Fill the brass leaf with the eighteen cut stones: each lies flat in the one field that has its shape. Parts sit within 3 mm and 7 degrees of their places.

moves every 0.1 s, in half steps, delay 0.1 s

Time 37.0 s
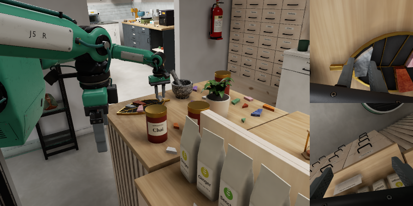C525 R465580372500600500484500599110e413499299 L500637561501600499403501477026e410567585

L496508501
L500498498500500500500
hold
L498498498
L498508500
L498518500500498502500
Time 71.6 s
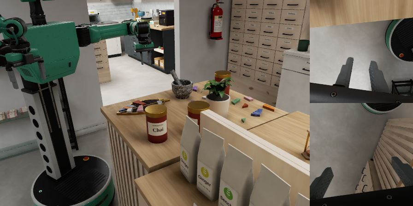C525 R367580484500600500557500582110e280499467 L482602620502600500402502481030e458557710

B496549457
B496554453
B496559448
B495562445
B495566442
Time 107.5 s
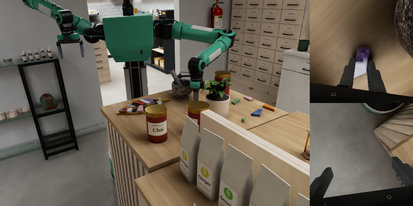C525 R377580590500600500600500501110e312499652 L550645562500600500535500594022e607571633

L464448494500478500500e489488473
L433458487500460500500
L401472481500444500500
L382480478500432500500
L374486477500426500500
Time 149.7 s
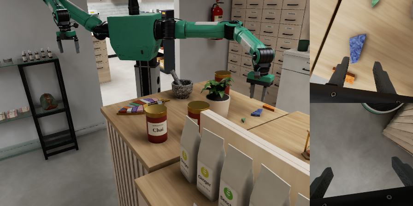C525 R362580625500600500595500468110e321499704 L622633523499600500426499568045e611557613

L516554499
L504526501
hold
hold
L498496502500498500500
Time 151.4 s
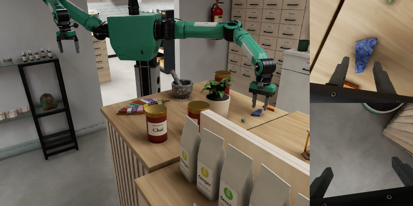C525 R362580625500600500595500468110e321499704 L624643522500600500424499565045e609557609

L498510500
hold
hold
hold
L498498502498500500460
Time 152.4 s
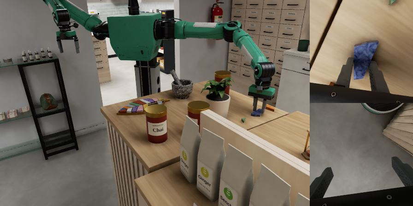C525 R362580625500600500595500468110e321499704 L623645522499600500424500565029e609558609

hold
L498496502
hold
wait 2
L496472503
L494444503500498500500
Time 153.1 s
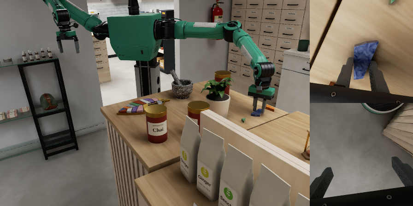C525 R362580625500600500595500468110e321499704 L623645522500600500424500566029e609558609

L485410505
L477388508500496500500
L471372509500496500500
L471370509500494500500
L471370507500494502500
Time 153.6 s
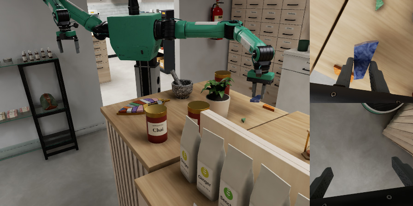C525 R362580625500600500595500468110e321499704 L619619523500600499423500563029e613556617

L471372507
L467386508502496500500
L459402509500492500500
L434436516500488500500
L409470524500482500500
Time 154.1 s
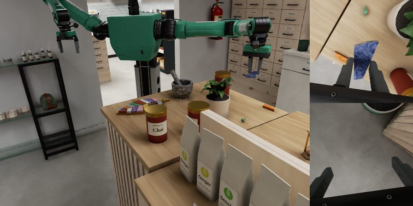C525 R362580625500600500595500468110e321499704 L610591525499600499419500558029e613555617

L385490528500480500500
L375496530500478500500
L371498530500476502500
L371500530500476502500
Re500500498 L369500529500476502500e490482475
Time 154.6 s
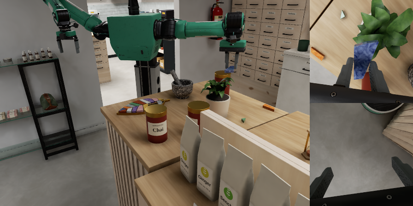C525 R362580625500600500595500468110e321499704 L580589532500600499409500542029e613555617

L369498529500476502500
L369496531500476502500
L372500532500478502500
L379506529500478502500
L391518525500480502500e469472453
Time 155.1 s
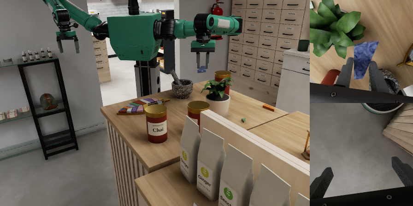C525 R362580625500600500595500468110e321499704 L547589539500600499402500522029e608549607

L399544524500482502500
L401566523498482502500
L403582525500482500500
L405586525500482500500
L404586523500482502500e446492436
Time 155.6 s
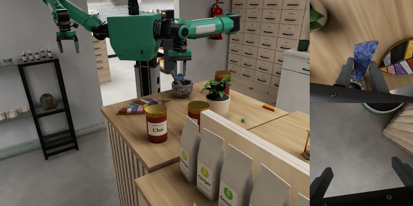C525 R362580625500600500595500468110e321499704 L522604545500600499400500505029e598546594

L402584523498482502500
L402582523498482502500
L404582523498484502500
L408580522500484502500
L416576521500484500500
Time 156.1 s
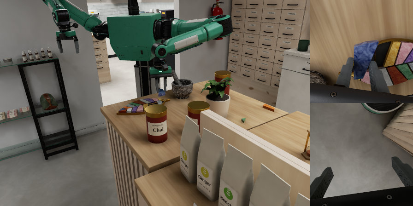C525 R362580625500600500595500468110e321499704 L497626550499600499401499490029e581548577

L442560514498488500500e438516456
L469542509
L489522506
hold
L502498500
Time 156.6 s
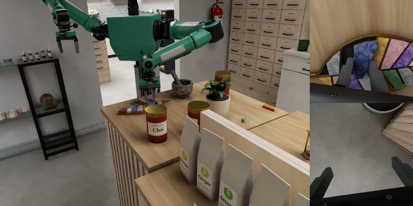C525 R362580625500600500595500468110e321499705 L486638553500600498401499483029e572551571

hold
hold
hold
L502498502
L504500501
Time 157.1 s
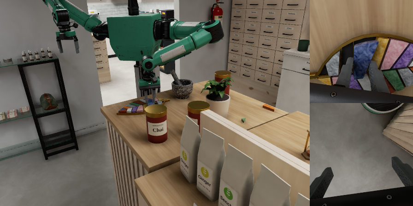C525 R362580625500600500595500468110e321499705 L486638553499600498401499483029e572551571

hold
hold
hold
L500508502502498502500
L500516502
L500516502
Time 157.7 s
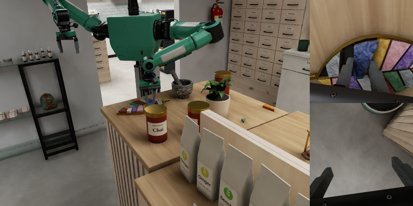C525 R362580625500600500595500468110e321499705 L486640553499600500402499482029e572552571

L500510502
L500506502
L500502502500500500510
L502500502500500500509
hold
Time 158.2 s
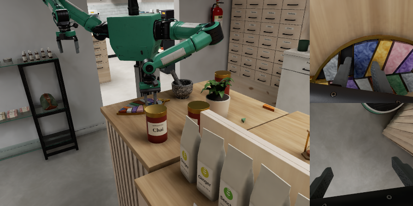C525 R362580625500600500595500468110e321499705 L486642553499600500402499482038e572553570

hold
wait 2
L503476504
L511452506
L540440518500498500500
L571442532500496500500e572478552
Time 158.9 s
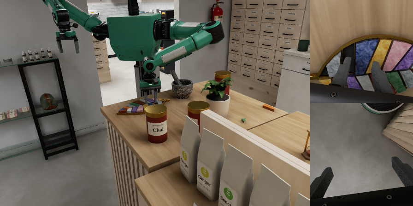C525 R361580625500600500595500468110e321499705 L488636553499600500402499482038e577550574

L596444540500496500500
L609446542500494500500
L614448539500494500500
L616452537502494500500
L622464534502494500500
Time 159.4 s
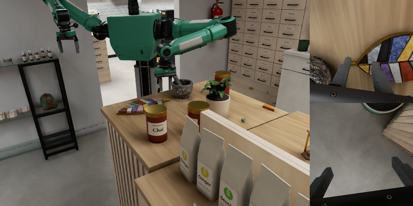C525 R362580625500600500595500468110e321499704 L514622563498600499403498478038e603551599

L625476529502494498500
L630482522500494498500
L632484514500494498500
L631484508500494498500e532550616
L632484501502494498500e521546600
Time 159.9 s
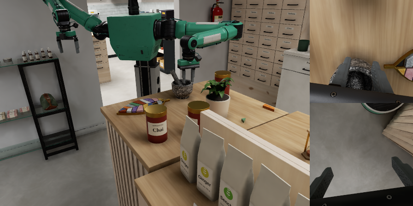C525 R362580625500600500595500468110e321499704 L547617568498600499404498472038e618563633

L631484494502494498500e512540581
L632484487502492498500e507526566
L630488479500492498500e502520544
L629494472500494498500e501512528
L628504464500494498500e500506510
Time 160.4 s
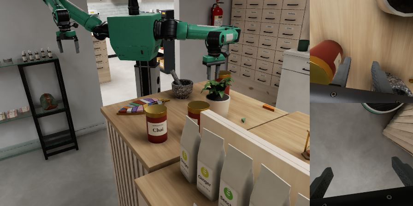C525 R362580625500600500595500468110e321499704 L580614565499600500406499466038e620570649

L627512458500494498500e499498496
L620524455500494498500e499492484
L615534450500494498500e499486472
L610546446500494498500e499480458
L605552441500494498500e496474442
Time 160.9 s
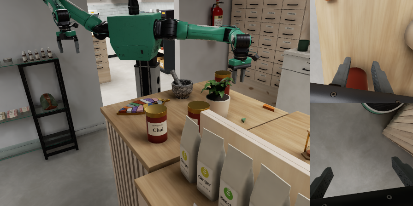C525 R362580625500600500595500468110e321499704 L611620553498600500408499461038e620568645

L601556438500494498500e492470428
L600556434497494496500e485468415
L592554435497496496500
L583548439497496496500
L557544456
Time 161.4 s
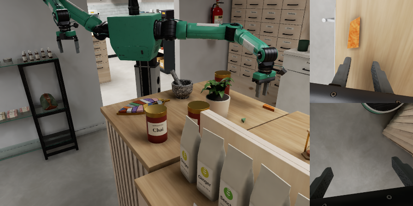C525 R362580625500600500595500468110e321499704 L636635537498600501410499457038e615560624

L532536474
L512522490
hold
hold
hold
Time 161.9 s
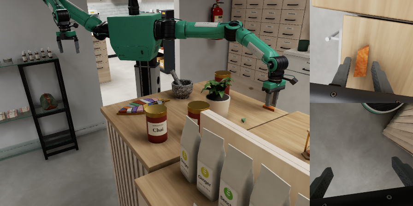C525 R362580625500600500595500468110e321499704 L643642532500600500410500456038e613558616

hold
hold
L496496503
hold
L496496503
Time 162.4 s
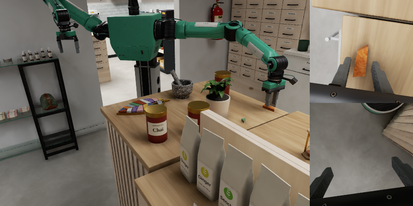C525 R362580625500600500595500468110e321499704 L642642532500600500410500456038e613558616

hold
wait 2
L498508502
L499518504
L499518504
L498508502
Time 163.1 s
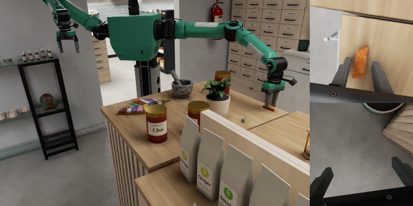C525 R362580625500600500595500468110e321499704 L642644532500600500410500456038e612558615

L498502502
hold
hold
L498496502500500500461
hold
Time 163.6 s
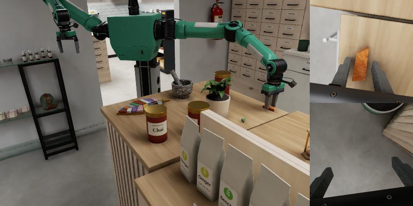C525 R362580625500600500595500468110e321499704 L642645532500600500410500456038e612558615

hold
hold
hold
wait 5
L499474504
L492450510
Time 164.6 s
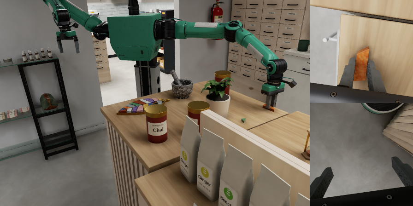C525 R362580625500600500595500468110e321499704 L642644532500600500410500457022e612558616

L470434527
L447428548500502500500
L431422559500504500500
L421418562
L417420559500504502500
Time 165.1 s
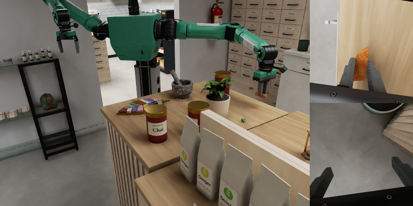C525 R362580625500600500595500468110e321499704 L629626543500600499409500458022e619564636

L413420558502504502500
L412420556502504502500
L410422554502504502500
L411436550500504502500
L408456544502504502500e501508516
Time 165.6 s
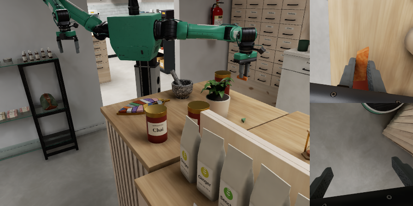C525 R362580625500600500595500468110e321499704 L607606557500600499408500461022e620567649

L396476544502504502500e499510506
L384492543502506502500e501504504
L375500540500506502500e501496496
L372504536500506502500e498494478
L373512528500506502500
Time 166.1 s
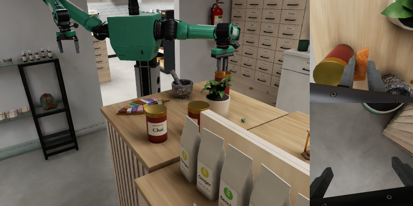C525 R362580625500600500595500468110e321499704 L578604567501600499406500465022e620568649

L374520520500506502500
L374528514502506502500
L373528506502506502500
L372526498500506502500
L373526494500506502500
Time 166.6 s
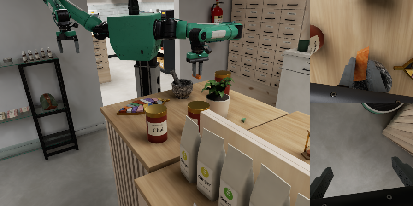C525 R362580625500600500595500468110e321499704 L546610569501600499405500470022e617560629

L374526487500506502500
L375528481500506500500
L378530476e428466368
L384536473500504502500e418468376
L395550469500504502500
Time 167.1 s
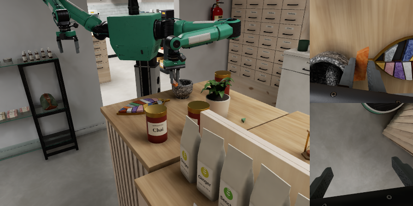C525 R362580625500600500595500468110e321499704 L515618563501600499403500474022e601551597

L403566468500504502500
L411572469500504500500
L420570471500504500500
L444558479
L470544489
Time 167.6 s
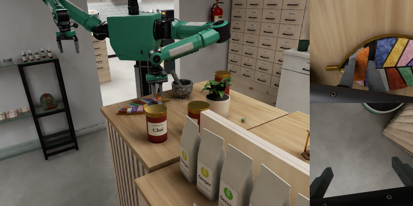C525 R361580625500600500595500468110e321499704 L494635556501600499403501477022e581554576

L489524496498500502500
hold
L502500502
hold
hold
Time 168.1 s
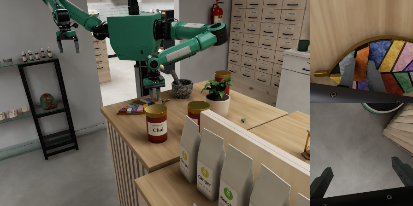C525 R362580625500600500595500468110e321499704 L492638555500600499403500477022e579555575

hold
L502500502
hold
hold
hold
L500508500e493496495
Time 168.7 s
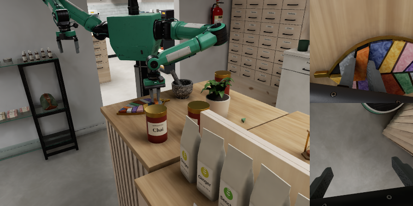C525 R362580625500600500595500468110e321499704 L493638555500600499403500477022e579555575

L500516500
L502516502
L503512504
L500506502
L500502502500500500510
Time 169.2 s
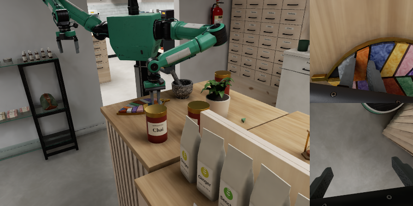C525 R362580625500600500595500468110e321499704 L493642555500600499403500477022e578556575

L500500502500500500509
hold
hold
hold
hold
L502474500
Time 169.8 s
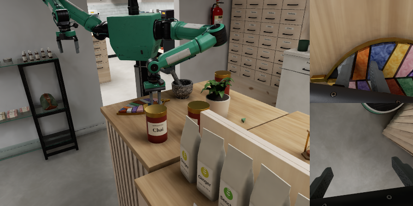C525 R362580625500600500595500468110e321499704 L493642555500600499403500477031e578556575

L509448494500502500540
L532428476500508500540
L556418458500512500539
L572412447500516500500
L578408446500518500500e542472541
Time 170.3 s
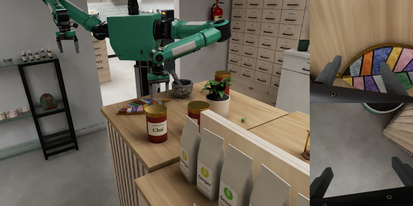C525 R362580625500600500595500468110e321499704 L502625547500600499401500485073e587551582

L580408446500518500500
L578408448500516500500
L581408450500518498500
L579410452500518498500
L579418454500518498500
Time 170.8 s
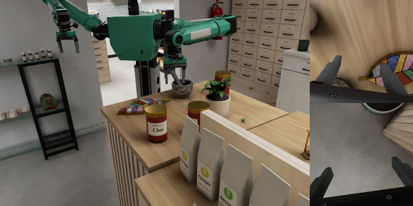C525 R362580625500600500595500468110e321499704 L523601533500600499400500501073e596546592

L582434455500516500500
L593460451500520500500e513494518
L607484449500522500500
L616496445500524498500
L619500449500524498500
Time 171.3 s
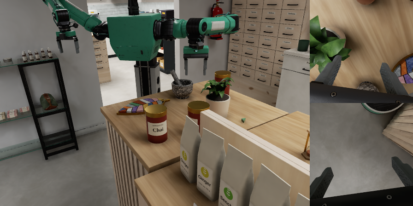C525 R362580625500600500595500468110e321499704 L548592520499600499402499519073e601546597

L621500451500524498500
L622500454500524500500
L625498458500524500500e497496496
L623498462500524498500
L622498467498524498500
